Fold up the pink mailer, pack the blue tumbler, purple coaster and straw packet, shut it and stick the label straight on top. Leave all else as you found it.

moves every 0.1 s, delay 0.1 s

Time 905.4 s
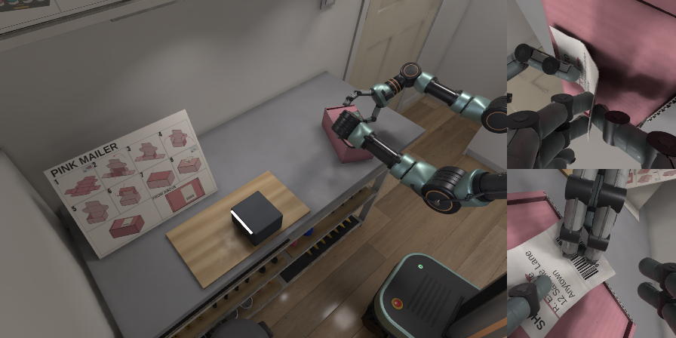C549 R595694485419547464442430541074t500457645i512548647m488548647e701668453 L589697476532559574424562483000t500507645i512495646m488493646e626666376

Rt500483499 Lt500502500i500498500m500498500
Rt500482499 Lt500504500i500497500m500497500
Rt500481499 Lt500505500i500495500m500495500
R502508499t500481498 Lt500513500i500488500m500489500
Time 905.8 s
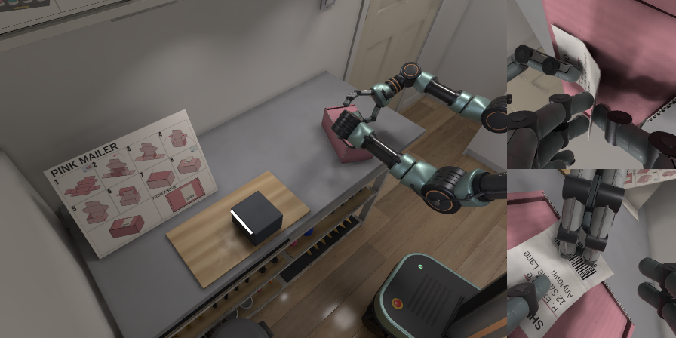C549 R595694486419546464442430541075t500456646i512548647m488548647e701668453 L589697476532559574424562483001t500510645i512493646m488490646e626666376

Rt500480498 Lt500514500i500489500
Rt500480498 Lt500513500i500491500
Rt500479498 Lt500509500
Rt500479497
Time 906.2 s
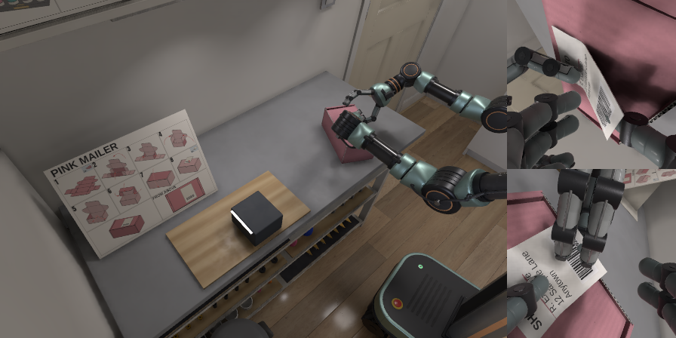C549 R595694486419546464442429541076t500454646i512548647m488548647e701668453 L590697476532559574424562483025t500523645i512481646m488481646e626666376

Rt500478497
Rt500478497 Lt500501500
Rt500478497 L497498499t500500501
Rt500477497 L495498499t500498501
